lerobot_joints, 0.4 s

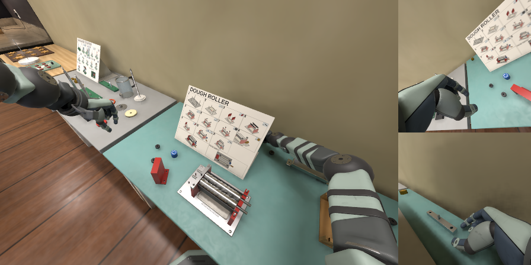R joints 87 39 48 55 -8 -10 -9, 706 -266 878, 27 70 -66, 93 -37 -2, 15, tips 12 20 104, 13 59 106, 5 36 63, -8 34 55. L joints 160 52 48 112 64 -16 -42, 475 263 1172, 0 0 -100, -98 18 0, 12, tips 13 -22 105, 13 -56 105, 5 -37 62, -8 -34 55. Torso joints 745. Base. Camera 136 -1 1480, 70 -1 -72, -2 -100 0
{"right_j1.pos": 86.8, "right_j2.pos": 38.6, "right_j3.pos": 48.4, "right_j4.pos": 55.4, "right_j5.pos": -8.3, "right_j6.pos": -9.8, "right_j7.pos": -8.7, "right_grip.pos": 18, "right_thumb_x.pos": 12.2, "right_thumb_y.pos": 20.1, "right_thumb_z.pos": 104.3, "right_index_x.pos": 12.9, "right_index_y.pos": 58.7, "right_index_z.pos": 105.6, "right_middle_x.pos": 5.4, "right_middle_y.pos": 36.3, "right_middle_z.pos": 62.6, "right_ring_x.pos": -8.1, "right_ring_y.pos": 33.7, "right_ring_z.pos": 55.5, "left_j1.pos": 160.3, "left_j2.pos": 52.0, "left_j3.pos": 48.1, "left_j4.pos": 112.3, "left_j5.pos": 64.1, "left_j6.pos": -16.4, "left_j7.pos": -41.6, "left_grip.pos": 15, "left_thumb_x.pos": 13.0, "left_thumb_y.pos": -21.9, "left_thumb_z.pos": 104.8, "left_index_x.pos": 12.9, "left_index_y.pos": -56.4, "left_index_z.pos": 105.2, "left_middle_x.pos": 5.1, "left_middle_y.pos": -36.9, "left_middle_z.pos": 61.8, "left_ring_x.pos": -8.3, "left_ring_y.pos": -34.2, "left_ring_z.pos": 54.9, "t1.pos": 744.7, "forward.pos": 0.0, "left.pos": 0.0, "turn_left.pos": 0.0}

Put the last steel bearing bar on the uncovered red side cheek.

{"right_j1.pos": 84.7, "right_j2.pos": 34.6, "right_j3.pos": 49.4, "right_j4.pos": 50.8, "right_j5.pos": -8.1, "right_j6.pos": -9.9, "right_j7.pos": -7.4, "right_grip.pos": 18, "right_thumb_x.pos": 12.3, "right_thumb_y.pos": 19.9, "right_thumb_z.pos": 104.3, "right_index_x.pos": 12.7, "right_index_y.pos": 58.5, "right_index_z.pos": 105.6, "right_middle_x.pos": 5.3, "right_middle_y.pos": 36.2, "right_middle_z.pos": 62.6, "right_ring_x.pos": -8.1, "right_ring_y.pos": 33.4, "right_ring_z.pos": 54.7, "left_j1.pos": 160.4, "left_j2.pos": 52.0, "left_j3.pos": 48.1, "left_j4.pos": 112.4, "left_j5.pos": 64.1, "left_j6.pos": -16.4, "left_j7.pos": -41.6, "left_grip.pos": 16, "left_thumb_x.pos": 13.1, "left_thumb_y.pos": -21.8, "left_thumb_z.pos": 104.8, "left_index_x.pos": 13.3, "left_index_y.pos": -55.6, "left_index_z.pos": 105.2, "left_middle_x.pos": 5.1, "left_middle_y.pos": -37.1, "left_middle_z.pos": 61.7, "left_ring_x.pos": -8.3, "left_ring_y.pos": -34.2, "left_ring_z.pos": 54.3, "t1.pos": 744.7, "forward.pos": 0.0, "left.pos": 0.1, "turn_left.pos": 0.0}
